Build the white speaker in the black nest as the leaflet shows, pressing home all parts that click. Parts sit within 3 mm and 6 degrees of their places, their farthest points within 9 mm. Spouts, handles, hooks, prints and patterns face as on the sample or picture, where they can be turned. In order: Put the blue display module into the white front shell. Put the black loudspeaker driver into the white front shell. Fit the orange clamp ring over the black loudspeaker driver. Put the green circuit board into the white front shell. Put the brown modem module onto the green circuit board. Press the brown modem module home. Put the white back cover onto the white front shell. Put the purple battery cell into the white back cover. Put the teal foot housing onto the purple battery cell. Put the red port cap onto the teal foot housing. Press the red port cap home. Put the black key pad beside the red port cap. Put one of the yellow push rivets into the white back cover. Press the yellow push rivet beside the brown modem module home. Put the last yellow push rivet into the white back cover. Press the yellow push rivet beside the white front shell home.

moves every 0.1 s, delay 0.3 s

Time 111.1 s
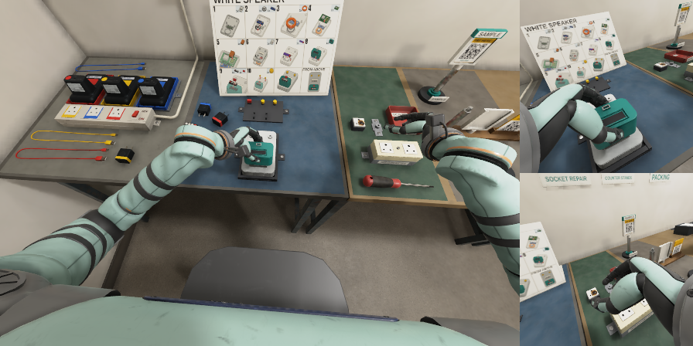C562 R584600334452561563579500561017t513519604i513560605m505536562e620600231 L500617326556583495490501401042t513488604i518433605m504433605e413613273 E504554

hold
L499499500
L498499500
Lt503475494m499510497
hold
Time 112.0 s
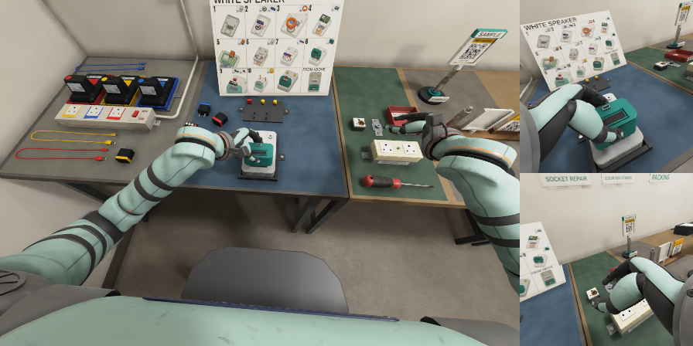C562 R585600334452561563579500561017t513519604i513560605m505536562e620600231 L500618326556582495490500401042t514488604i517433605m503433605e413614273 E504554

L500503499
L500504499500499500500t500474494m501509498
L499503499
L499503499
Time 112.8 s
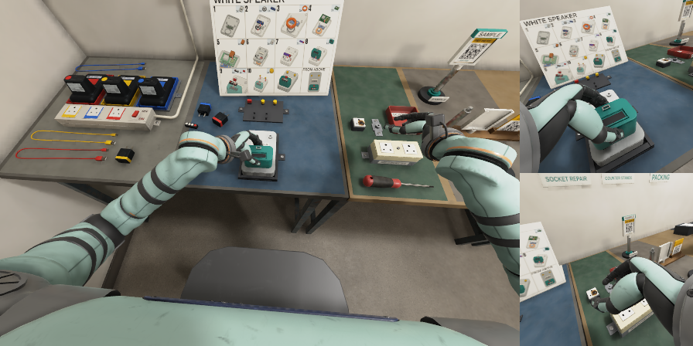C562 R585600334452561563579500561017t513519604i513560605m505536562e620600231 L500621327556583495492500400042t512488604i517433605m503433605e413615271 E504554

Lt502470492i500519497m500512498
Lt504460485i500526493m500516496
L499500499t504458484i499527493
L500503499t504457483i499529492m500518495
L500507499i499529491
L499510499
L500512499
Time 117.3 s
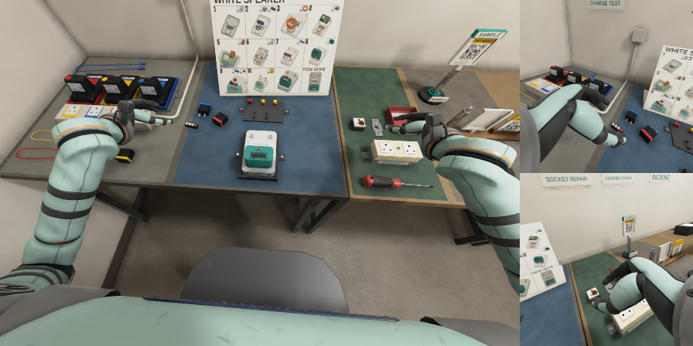C562 R585600334452562563579500561017t513519604i513560605m505536562e620600231 L436600345558562553568499426057t513496605i518426605m503426606e395612249 E504554

hold
hold
L501499500
hold
hold
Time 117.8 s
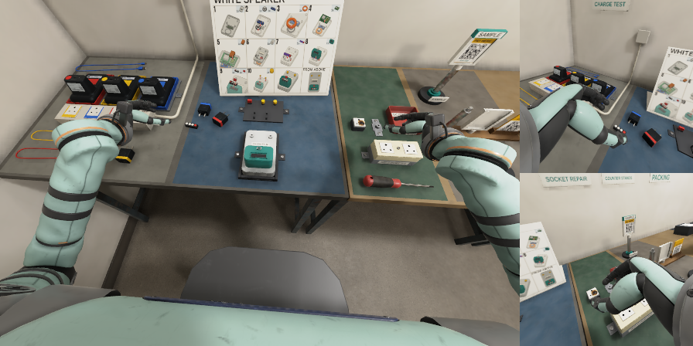C562 R585600334452562563579500561017t513519604i513560605m505536562e620600231 L435600345557562554569500427057t513496605i518426605m503426606e396613248 E504554

hold
B504500504
B516499517
B532499534
B544499547
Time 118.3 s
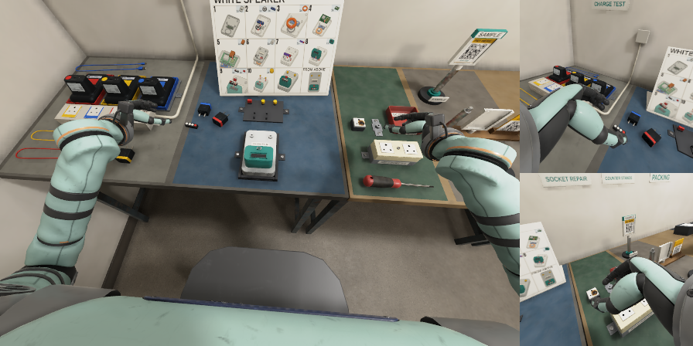C562 R585600334452562563579500561017t513519604i513560605m505536562e620600231 L435600345557562554569500427057t513496605i518426605m503426606e396613248 E504554

B549499551
B545498547
B535499537
B519500520
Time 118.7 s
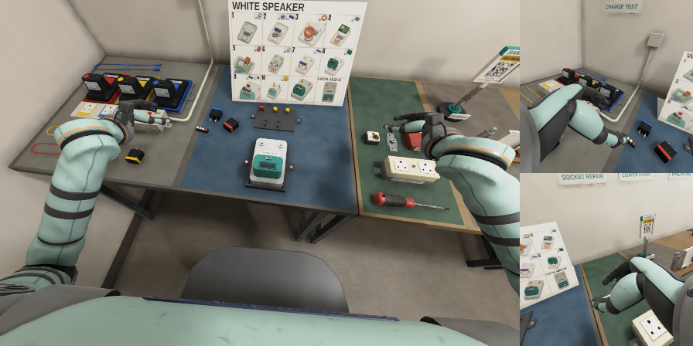C561 R585600336452561563579500561017t513519604i513560605m505536562e620601234 L435600347557562554569500427057t513496605i518426605m503426606e396613251 E504554

hold
hold
hold
hold
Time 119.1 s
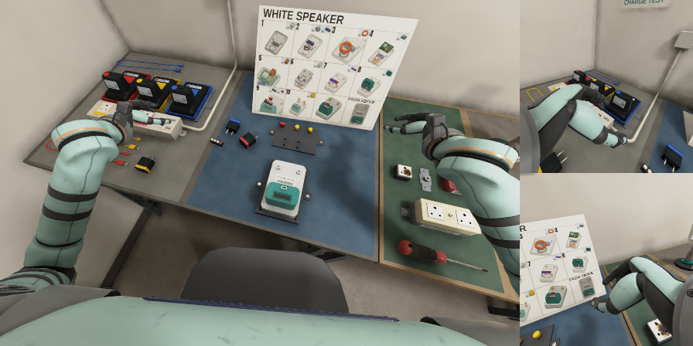C562 R584601333452562562579500561017t513519604i513560605m505536562e620600227 L435601344557562554569499427057t513496605i518426605m503426606e395612245 E504554

hold
hold
hold
hold
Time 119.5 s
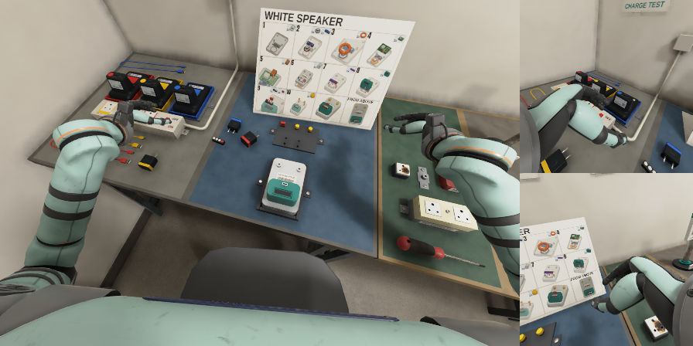C562 R585600335452561563579500561017t513519604i513560605m505536562e620601232 L435600346557562554569500427057t513496605i518426605m503426606e396613250 E504554

hold
R499499500500499500500 L501500499
R494501504498494498500 L507506500498498501500
R488503507496488496500 L515513501497495503500
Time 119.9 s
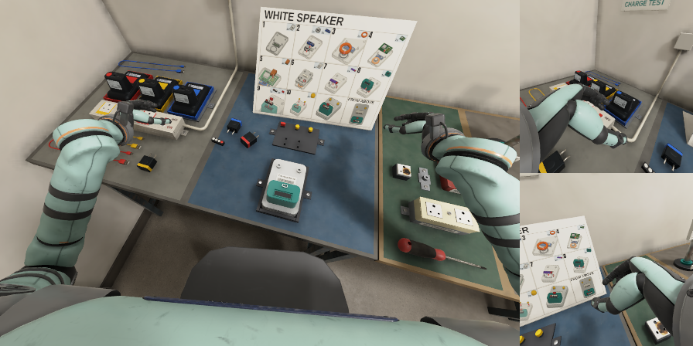C562 R585600334452562563579500561017t513519604i513560605m505536562e620600231 L435600345557562554569500427057t513496605i518426605m503426606e396613248 E504554

R481505511494481494500 L524521501495491505500
R476506514493475492500 L532527500493489506500
R473507515494471491500 L536530500492488507500
R471507516495470490500 L537532500491487507500e550515514
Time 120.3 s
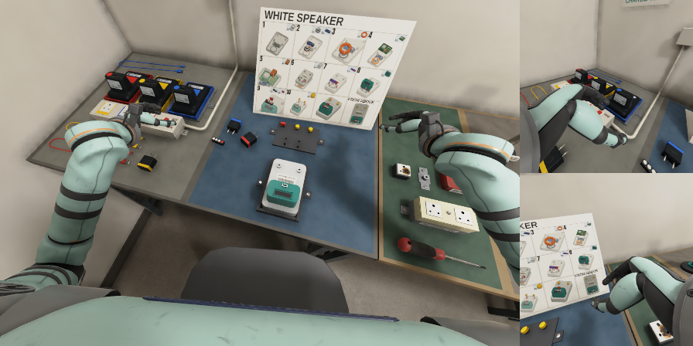C562 R582601336448565556573500568017t513519604i513560605m505536562e622598234 L439604346554564555571500430057t513496605i518426605m503426606e400615250 E504554

R470507516495470489500 L535531500491488506500e546511512
R469507516496470488500 L530529500492490505500e541507509
R468506516498470488500 L521523500495493503500e528504505
R468506516500471488500 L512516500497495501500e515501502
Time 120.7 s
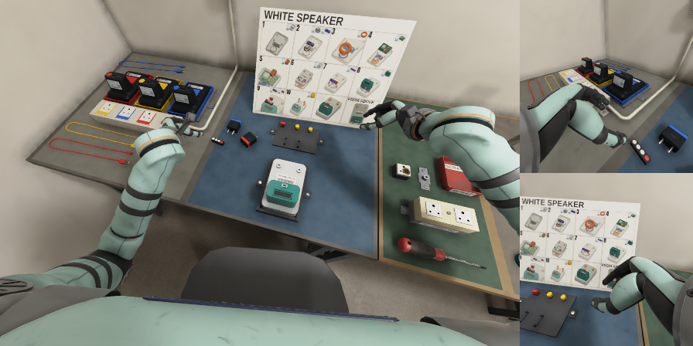C562 R570606342441576526540499592017t513519604i513560605m505536562e625588247 L453618346537575555583500444057t513496605i518426605m503426606e420623255 E504554

R467507515502471487500 L504509499e507500501
R467507514503470487500
R467508514504470488500
R468508515505471489500
